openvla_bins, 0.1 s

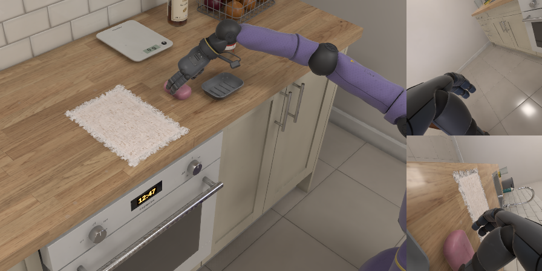R -60 -155 1525, -41 41 82, -68 45 -57, 75, tips 17 -5 106, 26 86 107, 7 86 107. L 536 221 1121, -5 75 66, 69 -45 57, 83, tips 17 11 104, 26 -92 107, 7 -92 107. Camera 1842, 5 -75 -65

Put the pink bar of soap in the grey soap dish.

126 131 132 128 128 128 232 128 128 128 128 128 128 128 128 128 128 128 128 128 128 128 255 128 128 128 128 128 128 128 128 128
